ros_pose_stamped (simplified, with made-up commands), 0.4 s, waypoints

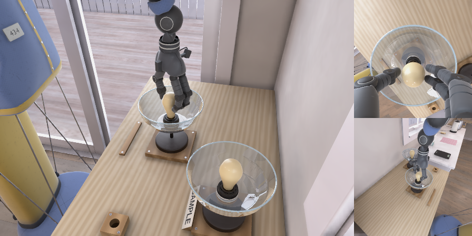R 665 -131 209, -1 0 -100, 69 -72 0, 59, tips 0 -42 177, 15 40 178, -15 40 178. Base. Camera 744 -850 713, -6 78 -63, 100 7 -1
pose: {position: {x: 0.6649, y: -0.1311, z: 0.2089}, orientation: {x: -0.928, y: -0.372, z: 0.005, w: 0.000}}
gripper: {position: 0.0592}
thumb: {thumb_x: 0.0000, thumb_y: -0.0416, thumb_z: 0.1771}
index: {index_x: 0.0152, index_y: 0.0397, index_z: 0.1777}
middle: {middle_x: -0.0152, middle_y: 0.0404, middle_z: 0.1779}
base: {forward: 0.0000, left: 0.0000, turn_left: 0.000}

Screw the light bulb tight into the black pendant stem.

pose: {position: {x: 0.6649, y: -0.1319, z: 0.2086}, orientation: {x: -0.877, y: -0.481, z: 0.004, w: 0.003}}
gripper: {position: 0.0487}
thumb: {thumb_x: 0.0000, thumb_y: -0.0367, thumb_z: 0.1764}
index: {index_x: 0.0152, index_y: 0.0344, index_z: 0.1777}
middle: {middle_x: -0.0152, middle_y: 0.0339, middle_z: 0.1779}
base: {forward: -0.0001, left: 0.0001, turn_left: 0.000}
